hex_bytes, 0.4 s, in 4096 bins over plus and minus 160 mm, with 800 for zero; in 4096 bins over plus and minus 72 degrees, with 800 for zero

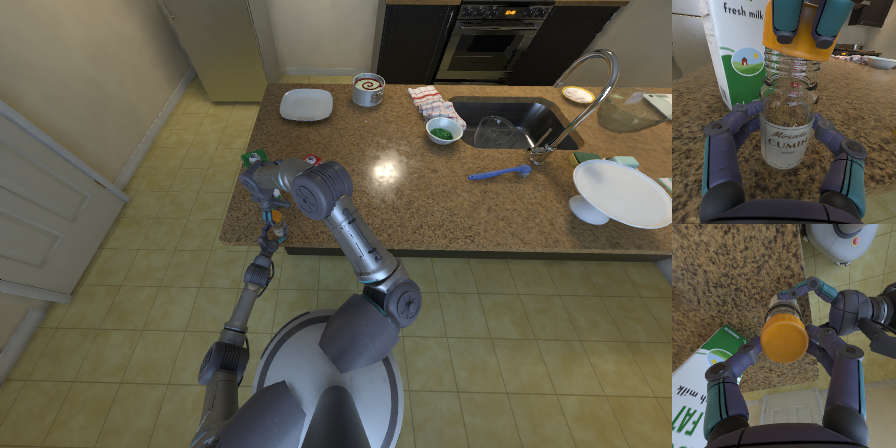R -189 582 364, 0 100 0, -19 0 -98, 32, tips 0 -22 96, 8 22 97, -8 21 96. L -193 646 361, 21 4 98, 98 0 -21, 37, tips 0 26 96, 8 -22 97, -8 -22 97. Camera 1605, 0 87 50, 100 0 0

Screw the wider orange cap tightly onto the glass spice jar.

80380A8148027FD79ECCD800800800800800800800800800800800800800800800BBB800800800800800800800800800
